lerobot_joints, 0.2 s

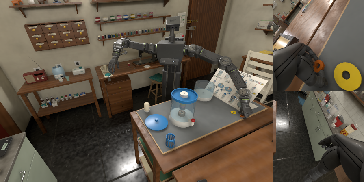R joints 125 57 -118 84 -88 60 -153, 611 -354 1133, 1 0 -100, 100 0 1, 81, tips 13 -10 103, 18 89 104, 3 90 105, -11 90 102, -24 88 86. L joints 53 73 -97 45 146 -21 -44, 445 672 768, 0 0 -100, -96 -30 0, 18, tips 14 -17 91, 14 -59 91, 5 -37 62, -9 -34 55, -18 -33 50. Torso joints 722. Base. Camera 1527 265 1570, -77 -37 -52, -39 92 -7
{"right_j1.pos": 125.0, "right_j2.pos": 57.2, "right_j3.pos": -117.9, "right_j4.pos": 83.9, "right_j5.pos": -88.2, "right_j6.pos": 59.9, "right_j7.pos": -153.5, "right_grip.pos": 100, "right_thumb_x.pos": 12.5, "right_thumb_y.pos": -10.4, "right_thumb_z.pos": 103.3, "right_index_x.pos": 17.7, "right_index_y.pos": 89.0, "right_index_z.pos": 104.3, "right_middle_x.pos": 3.3, "right_middle_y.pos": 89.6, "right_middle_z.pos": 105.3, "right_ring_x.pos": -10.5, "right_ring_y.pos": 89.9, "right_ring_z.pos": 102.2, "right_little_x.pos": -23.7, "right_little_y.pos": 87.8, "right_little_z.pos": 85.8, "left_j1.pos": 53.3, "left_j2.pos": 72.7, "left_j3.pos": -96.6, "left_j4.pos": 45.3, "left_j5.pos": 146.3, "left_j6.pos": -20.6, "left_j7.pos": -44.2, "left_grip.pos": 23, "left_thumb_x.pos": 13.7, "left_thumb_y.pos": -17.0, "left_thumb_z.pos": 90.6, "left_index_x.pos": 14.0, "left_index_y.pos": -59.0, "left_index_z.pos": 91.2, "left_middle_x.pos": 5.3, "left_middle_y.pos": -36.7, "left_middle_z.pos": 62.3, "left_ring_x.pos": -8.7, "left_ring_y.pos": -33.8, "left_ring_z.pos": 55.3, "left_little_x.pos": -18.2, "left_little_y.pos": -33.0, "left_little_z.pos": 49.6, "t1.pos": 722.2, "forward.pos": 0.0, "left.pos": 0.0, "turn_left.pos": 0.0}

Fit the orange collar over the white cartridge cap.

{"right_j1.pos": 125.1, "right_j2.pos": 57.2, "right_j3.pos": -117.9, "right_j4.pos": 83.9, "right_j5.pos": -88.2, "right_j6.pos": 59.9, "right_j7.pos": -153.5, "right_grip.pos": 100, "right_thumb_x.pos": 12.5, "right_thumb_y.pos": -10.3, "right_thumb_z.pos": 103.3, "right_index_x.pos": 17.8, "right_index_y.pos": 89.0, "right_index_z.pos": 104.3, "right_middle_x.pos": 3.3, "right_middle_y.pos": 89.6, "right_middle_z.pos": 105.3, "right_ring_x.pos": -10.6, "right_ring_y.pos": 89.9, "right_ring_z.pos": 102.2, "right_little_x.pos": -23.7, "right_little_y.pos": 87.8, "right_little_z.pos": 85.8, "left_j1.pos": 53.2, "left_j2.pos": 72.7, "left_j3.pos": -96.6, "left_j4.pos": 45.3, "left_j5.pos": 146.4, "left_j6.pos": -20.6, "left_j7.pos": -44.2, "left_grip.pos": 16, "left_thumb_x.pos": 13.6, "left_thumb_y.pos": -20.8, "left_thumb_z.pos": 90.6, "left_index_x.pos": 14.5, "left_index_y.pos": -54.0, "left_index_z.pos": 91.7, "left_middle_x.pos": 5.1, "left_middle_y.pos": -36.3, "left_middle_z.pos": 62.0, "left_ring_x.pos": -8.8, "left_ring_y.pos": -33.9, "left_ring_z.pos": 54.9, "left_little_x.pos": -17.6, "left_little_y.pos": -33.3, "left_little_z.pos": 48.9, "t1.pos": 722.2, "forward.pos": 0.0, "left.pos": 0.0, "turn_left.pos": 0.0}
